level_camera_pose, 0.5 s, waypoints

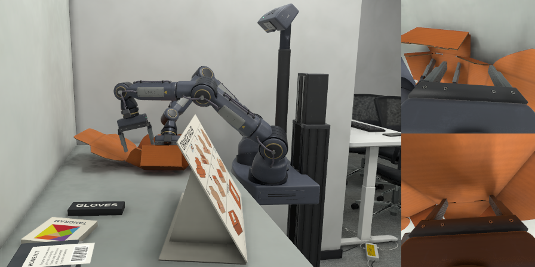R -134 403 1453, 0 76 -65, 100 0 0, 100. L -242 322 1412, 23 97 -1, -97 23 3, 100. Base. Camera 422, 0 19 98, 100 -1 0
R466601613500576435600500500100 L440581603523597499403523503100 B500500500

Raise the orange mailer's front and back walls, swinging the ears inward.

R467604613501577436600500501100 L442582603523597499403523503096
